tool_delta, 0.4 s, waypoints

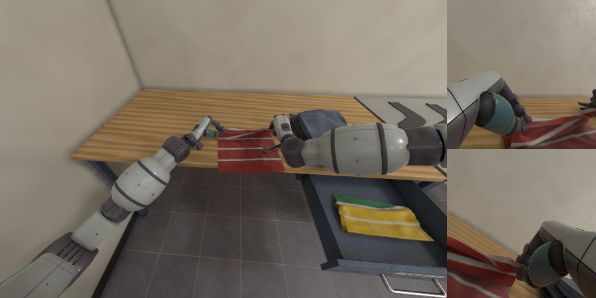R 253 462 608, 6 70 71, 5 -71 70, 0, tips 18 53 153, 32 63 155, 7 62 153. L -12 462 589, 71 58 41, 0 58 -82, 0, tips 18 -52 154, 29 -63 155, 5 -64 155. Base. Head 5 45. Camera 1329, 0 71 71, 100 0 0

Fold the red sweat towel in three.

R500493500499500500500t506530487i497478490m500493497 L500507500501500501500t506467486i499521491m501510494 B500500500
